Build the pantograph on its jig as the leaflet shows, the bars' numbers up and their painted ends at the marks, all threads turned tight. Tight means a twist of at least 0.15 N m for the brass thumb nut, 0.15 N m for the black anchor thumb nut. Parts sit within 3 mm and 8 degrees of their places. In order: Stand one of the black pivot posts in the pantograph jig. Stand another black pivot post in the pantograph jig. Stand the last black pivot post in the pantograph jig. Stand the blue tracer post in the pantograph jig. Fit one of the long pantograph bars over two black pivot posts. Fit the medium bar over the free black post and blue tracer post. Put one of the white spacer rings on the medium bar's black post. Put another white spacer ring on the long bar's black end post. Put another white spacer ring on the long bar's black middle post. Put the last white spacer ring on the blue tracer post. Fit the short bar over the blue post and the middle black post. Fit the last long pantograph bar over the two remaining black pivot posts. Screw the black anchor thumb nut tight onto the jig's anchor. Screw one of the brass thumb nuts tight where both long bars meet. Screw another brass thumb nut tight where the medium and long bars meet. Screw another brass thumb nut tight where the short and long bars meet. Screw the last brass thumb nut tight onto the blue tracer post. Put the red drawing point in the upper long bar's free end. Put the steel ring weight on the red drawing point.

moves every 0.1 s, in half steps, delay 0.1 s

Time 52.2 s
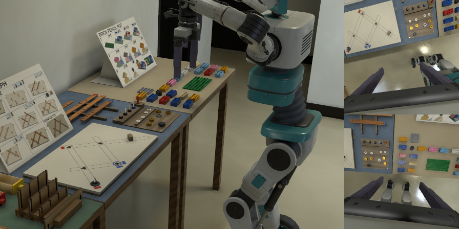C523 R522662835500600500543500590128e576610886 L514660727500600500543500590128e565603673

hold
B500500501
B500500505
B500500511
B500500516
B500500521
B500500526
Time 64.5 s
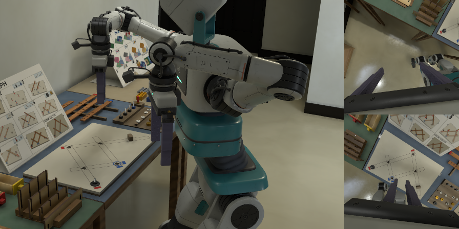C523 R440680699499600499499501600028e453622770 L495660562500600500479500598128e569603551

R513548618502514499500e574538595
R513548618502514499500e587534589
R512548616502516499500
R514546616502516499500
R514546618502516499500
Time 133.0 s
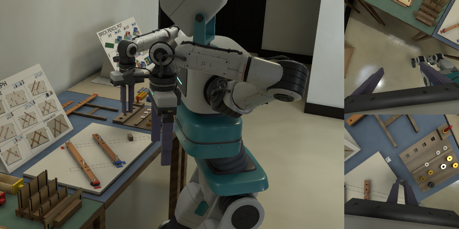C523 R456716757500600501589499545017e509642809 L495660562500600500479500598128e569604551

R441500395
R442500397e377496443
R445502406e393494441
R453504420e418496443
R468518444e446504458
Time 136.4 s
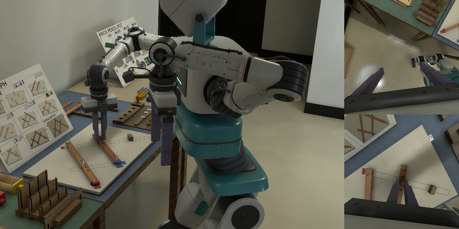C523 R435729720500600501589499546017e464646787 L495660562500600500479500598128e569604551

hold
hold
hold
R500488500
R500472500
R502452506
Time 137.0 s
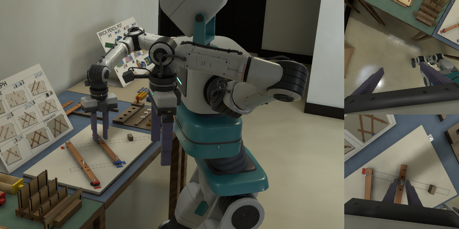C523 R435728720500600501589499546030e464645787 L495660562500600500479500598128e569604551

R509440516
R521448539
R535468563
R546484585
R554496599
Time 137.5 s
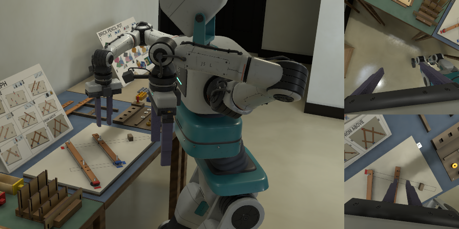C523 R439715728500600501589500546030e473642795 L495660562500600500479500598128e569604551

R559500605
R560500607499500498500
R560500607
R559502605e642506514
R559502605e637508501
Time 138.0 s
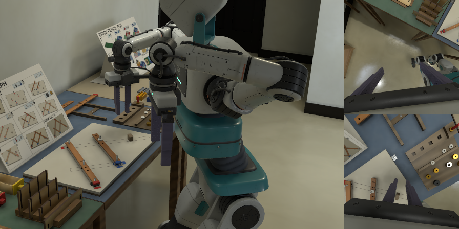C523 R455714757500600500589500546030e509642809 L495660562500600500479500598128e569604551

R557500604e631508491
R553504597500500500500
R545514583
R531528559
R519540535
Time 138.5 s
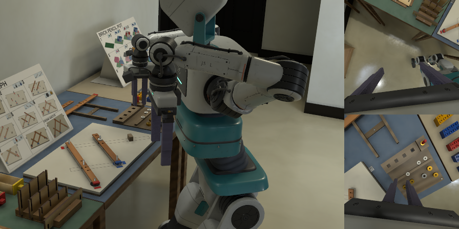C523 R469716783500600499589501546030e541643806 L495660562500600500479500598128e569604551

R510536518e509506496
R502524506e500506500
R500512500
hold
R500500500
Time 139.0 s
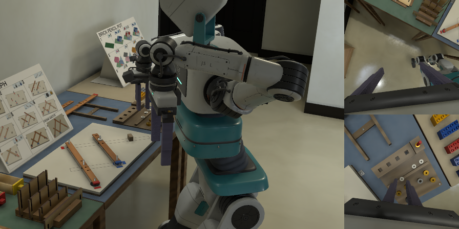C523 R472723788500600500589500546030e544643805 L495660562500600500479500598128e569604551

hold
hold
R500510500
R500522500
R501534502
R502540499
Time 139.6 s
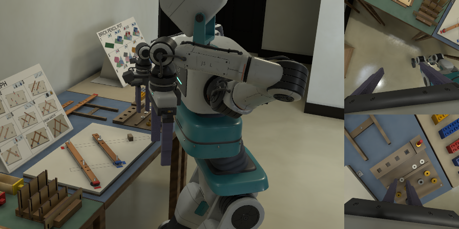C523 R472727788500600500589500546030e544643805 L495660562500600500479500598128e569604551

R500532500
R500520500
hold
R500502500
hold
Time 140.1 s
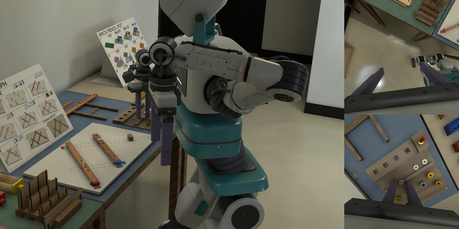C523 R472733788500600500589500546030e542643806 L495660562500600500479500598128e569604551

R500500500500502500470
hold
R500500500500500500500
hold
hold
hold
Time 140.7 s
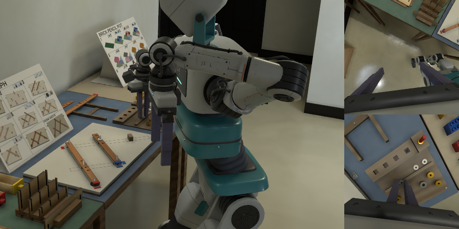C523 R472733788500600500589500545017e542643806 L495660562500600500479500598128e569604551

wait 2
R500488500
R499472498e507504497
R494450492e506506498
R486434482e496506502
R469436463
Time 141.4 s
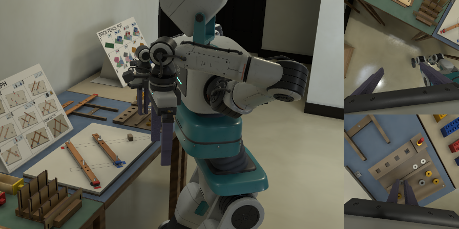C523 R472727788500600500589500545017e543643805 L495659562500600500479500598128e569604551

R452450442
R436472425
R427488413
R424498411
R423500409
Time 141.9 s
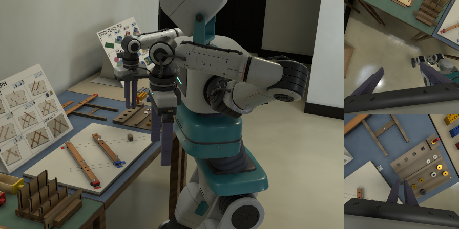C523 R458716771500600500589499545017e522643810 L495660562500600500479500598128e569604551

R423500409
R423500409
R423500409
R425500408e384492446 Le500500500
R425500408e394490438
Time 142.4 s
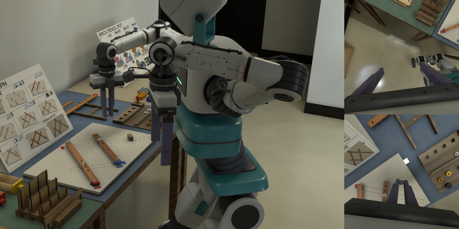C523 R437716746501600500589499545017e486642803 L495660562500600500479500598128e569604551

R423498409e401494429
R424498411e413498426
R424500412e420494418
R435502421e437500427
R444504434e451506434
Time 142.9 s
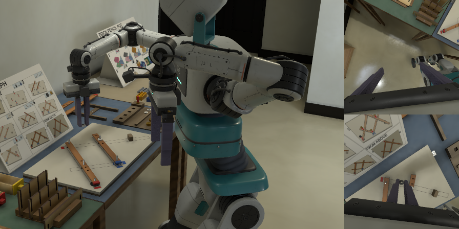C523 R416716721501600500589499545017e459640782 L495660562500600500479500598128e569604551

R459518454e467510451
R474532474e481512469
R487532490
R497524497
hold
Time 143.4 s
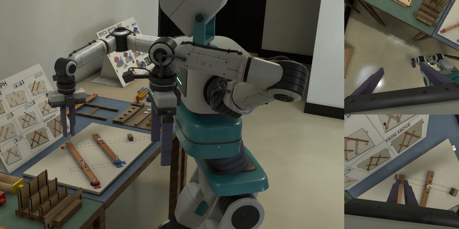C523 R407721710500600500589500545017e450642770 L495660562500600500479500598128e569604551

hold
hold
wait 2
R500502500
R500502500502500499500
R500502500
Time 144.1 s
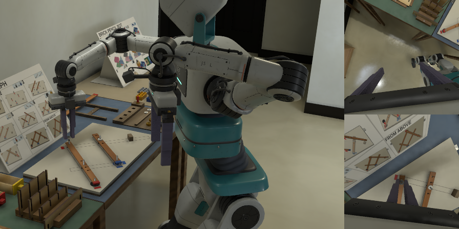C523 R407723710500600500589500545017e450643770 L495660562500600500479500598128e569604551

R500504500502500499500
R500506500
R500508500
R500510500
R501512502
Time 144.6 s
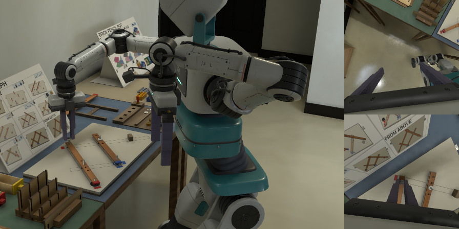C523 R407724710501600501589499545017e450644769 L495660562500600500479500598128e569604551

R501512502
R501510502
R500508500
R500510500
R500512500
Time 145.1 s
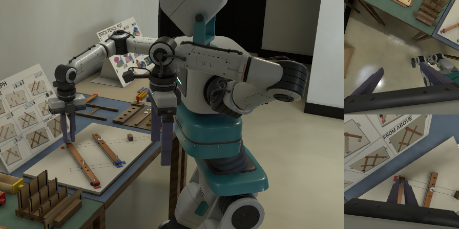C523 R407727710501600501589499545017e450645769 L495660562500600500479500598128e569604551

R498510501
R500506500
hold
R500502500
hold
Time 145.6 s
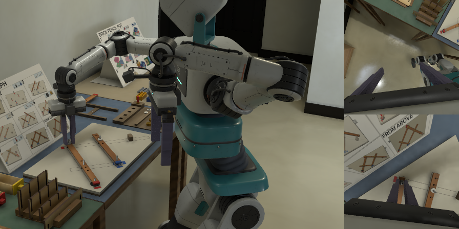C523 R407729710500600501589499545017e450646769 L495660562500600500479500598128e569604551

hold
R500502500500500500513
hold
hold
hold
hold
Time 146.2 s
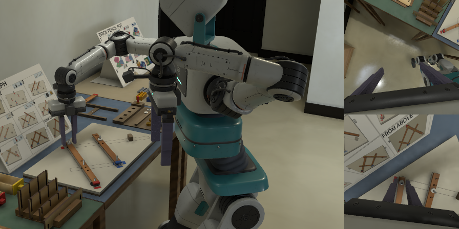C523 R407729710501600501589499545030e450646769 L495660562500600500479500598128e569604551

hold
R500486500
R501470502
R504450505500498500500
R510436513500496500500
R525446535500492500500
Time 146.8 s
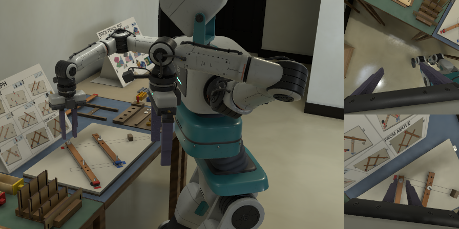C523 R407721711500600501589499546030e450644770 L495660562500600500479500598128e569604551

R543466560500488500500e540482559
R555486581500484500500e561488579
R565496594499480498500e577498587
R572502600499478498500e589504584
R572500600501478497500
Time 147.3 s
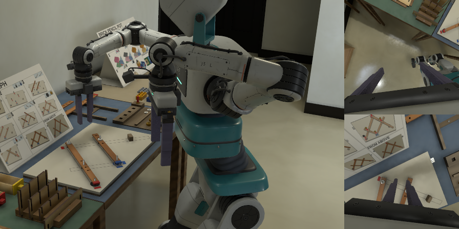C523 R421714731500600500581500558030e464640788 L495660562500600500479500598128e569604551

R573500602501478497500
R571500603501478497500
R571502603501478497500
R572502600501478497500
R572500600500478500500
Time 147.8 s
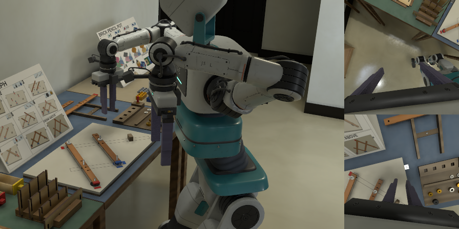C523 R441714758500600500567500574030e494642806 L495660562500600500479500598128e569604551

R570500601500478500500e626512512
R570500601502478499500e620512502
R570500601501480497500e616510493
R572500600501480497500e606508484
R569502599502478499500
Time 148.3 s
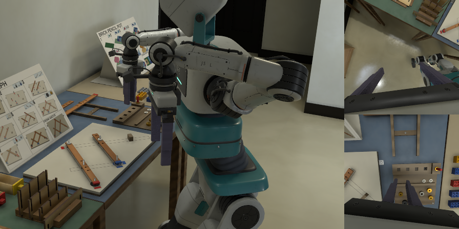C523 R460714786500600500551500586030e529644809 L495659562500600500479500598128e569604551

R563510589502480499500
R552522573502484499500
R536538550502488499500e533504486
R519546531500492500500e517506493
R508538514e506504498
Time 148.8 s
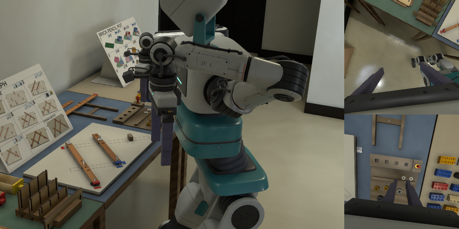C523 R474720805500600500537500593030e549645803 L495660562500600500479500598128e569604551

R504526505e500500500
R500512500e498500501
Re498500501
hold
hold
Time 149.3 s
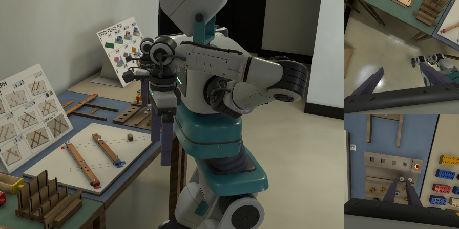C523 R475725806500600500536500593030e549645803 L495660562500600500479500598128e569604551

hold
R496508502500500500495
R494516502
R494526502
R496530502
R500526500
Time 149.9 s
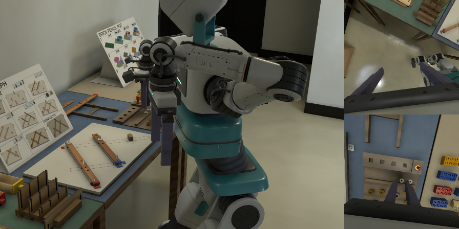C523 R474729807500600500536500593025e547645804 L495660562500600500479500598128e569604551

R500516500
hold
R500502500
hold
R500500500
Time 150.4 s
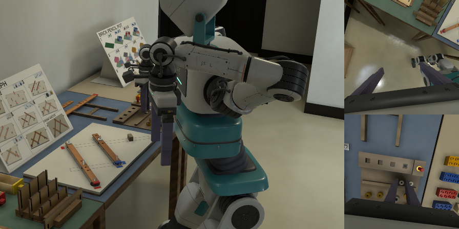C523 R474733807500600500536500593025e547645804 L495660562500600500479500598128e569604551

hold
R500504500e502506499
R500510500e500506500
R500512500e498502501
R500510500e498502501
R500506500
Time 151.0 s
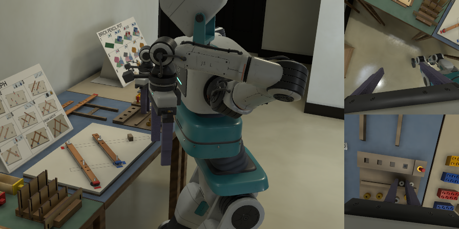C523 R474734807500600500536500593025e546646804 L495659562500600500479500598128e569604551

hold
hold
R500500500500500500475
hold
hold
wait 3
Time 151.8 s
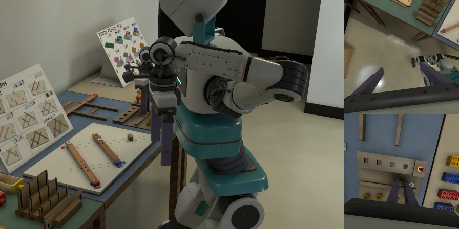C523 R474735807500600500536500593017e546647804 L495660562500600500479500598128e569604551

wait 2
R500488500
R499472498
R499448492
R493430479e504494498
R484430457e493498503
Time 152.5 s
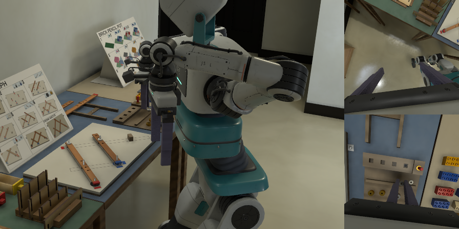C523 R474727805500600500537500593017e547645804 L495660562500600500479500598128e569604551

R475440430e472500510
R466462408e455498517
R462484392e435498521
R459496387e415500520
R460500384
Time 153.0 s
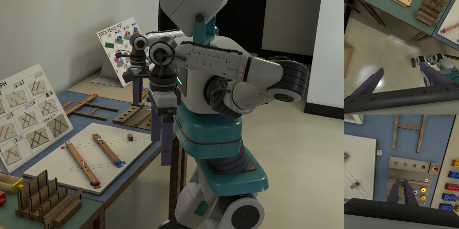C523 R465716783500600501537499593017e538645807 L495660562500600500479500598128e569604551

R460500384
R460502384
R460502384
R460500382
R458498383
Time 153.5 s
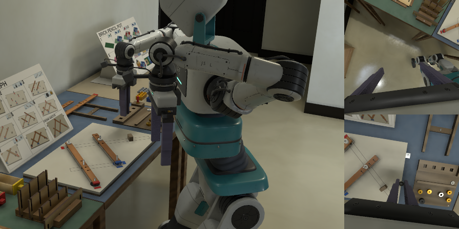C523 R454716751500600501536499593017e507643809 L495660562500600500479500598128e569604551

R459500385e363490447
R459500385e370486433 Le500498500
R460500384e380490420
R460498384e394494412
R460500384498500501500e405494403
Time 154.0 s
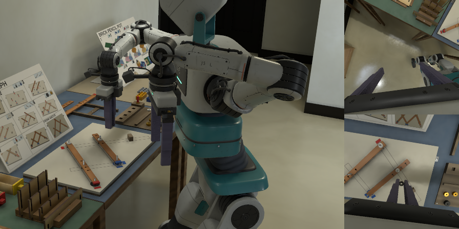C523 R443716719500600501537499593017e469640792 L495659562500600500479500598128e569603551

R459500387e417496400
R459498385e430496395
R459500385
R460502389
R462498399
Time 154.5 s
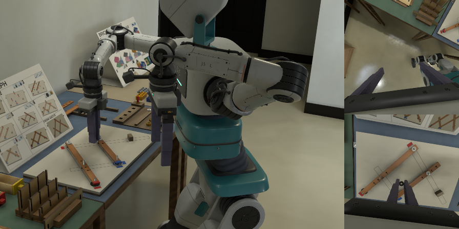C523 R432716688501600501537499593017e447639764 L495660562500600500479500598128e569605551

R469504415
R477518440
R486532462
R493534483
R496524495
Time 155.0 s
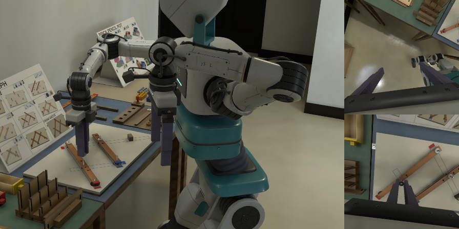C523 R426720670500600500537500593017e441642744 L495660562500600500479500598128e569604551

R498512501
hold
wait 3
R500500500
R500502500502500499500
hold
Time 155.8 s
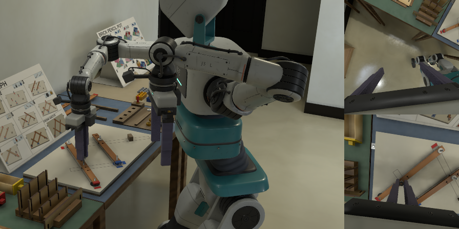C523 R426723670500600500537500593017e441644743 L495660562500600500479500598128e569604551

R500504500
R500506500
R500508500
R500508500
R500508500
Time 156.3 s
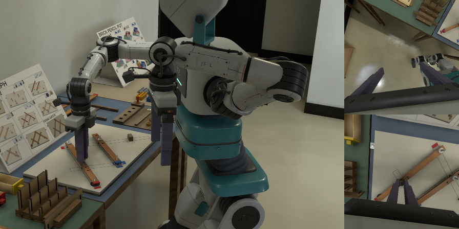C523 R426724670500600501537499593017e441644742 L495660562500600500479500598128e569604551

R500510500
R500512500
R500512500
R500510500
R501508502
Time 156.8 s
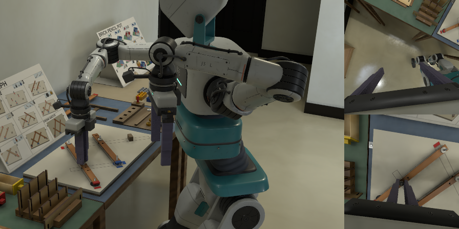C523 R426727670500600501537499593017e441646742 L495660562500600500479500598128e569604551

R501508502
R500508500
hold
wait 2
R500500500500500500513
hold
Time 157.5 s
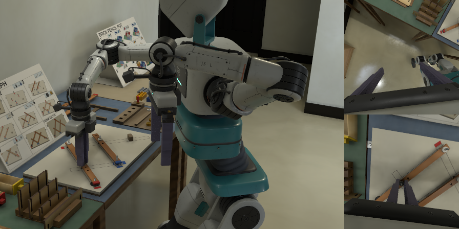C523 R426729670500600501537499593017e441647742 L495660562500600500479500598128e569604551

hold
hold
hold
hold
R500488500
R501472502
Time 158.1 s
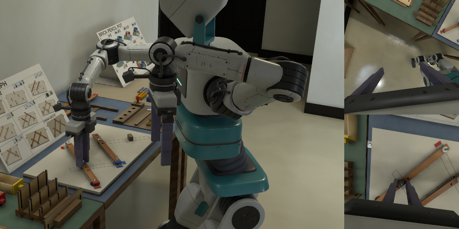C523 R426729670500600501537499593030e441647742 L495660562500600500479500598128e569604551

R502452506
R506440515
R514448538
R523466564e515478567
R531484589e525480587
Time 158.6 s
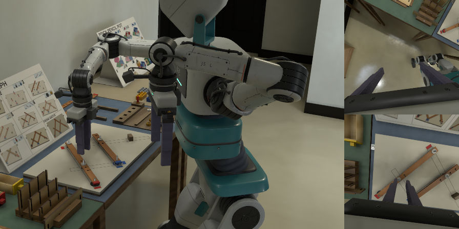C523 R428717674500600501537500593030e442641747 L495660562500600500479500598128e569604551

R538496606
R541500613
R539500614
R539502614
R541500613
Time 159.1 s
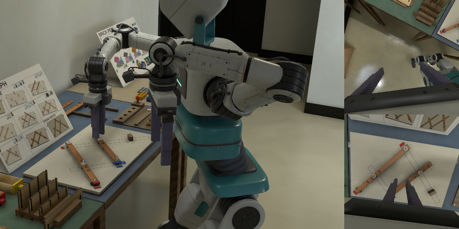C523 R437714702500600500537500593030e454640775 L495659562500600500479500598128e569605551

R541500615
R540500616
R540502616
R539502614
R539500614
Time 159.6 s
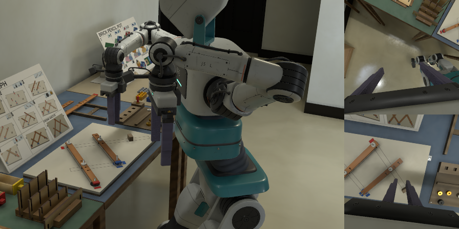C523 R449715736500600500537500593030e489643804 L495660562500600500479500598128e569605551

R540500616
R541502615
R539502614e632510510
R539500614500500500500e624514496
R539500614e609512487
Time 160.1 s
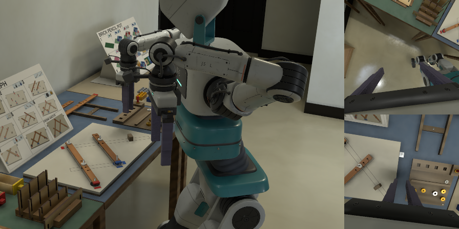C523 R459715764500600500537500593030e519645810 L495660562500600500479500598128e569605551

R541500613e592508481
R539500614e580506479
R539500614e565502479
R537502610e549502482
R535510598
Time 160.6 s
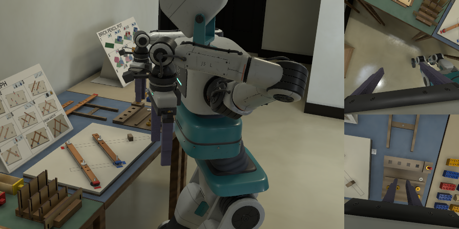C523 R471715798500600499537501593030e547648804 L495660562500600500479500598128e569605551

R528522582
R519538555
R509546533
R504538514
R500524504e502508499
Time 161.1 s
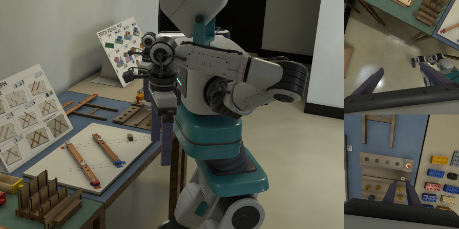C523 R477722814500600499536501593030e551647802 L495660562500600500479500598128e569604551

R500512500
hold
hold
hold
hold
R500508500e496488502 Le500492496
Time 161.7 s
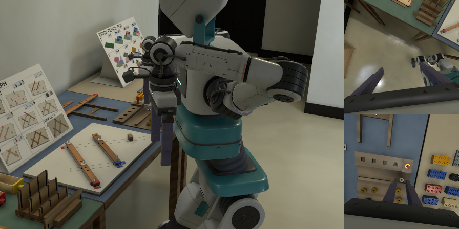C523 R477726815500600500536500593030e550649802 L495660562500600500479500598128e569604551

R500516500
R500524500
R498530501
R498524501
R500516500
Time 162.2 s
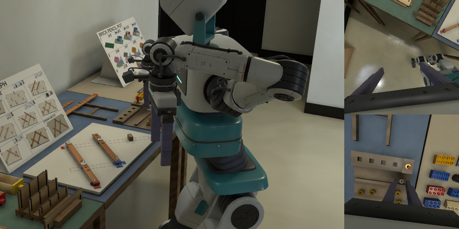C523 R477730815500600500537500593030e549647803 L495660562500600500479500598128e569604551

hold
hold
hold
R500502500
R500508500
R500510500
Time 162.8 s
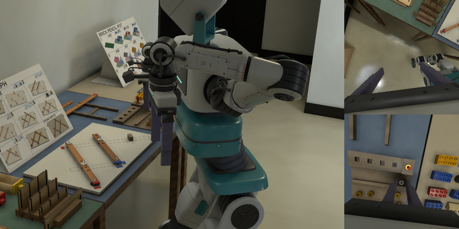C523 R477733815500600500536500593030e549647803 L495660562500600500479500598128e569603551

R500510500
R500508500
hold
R500502500
hold
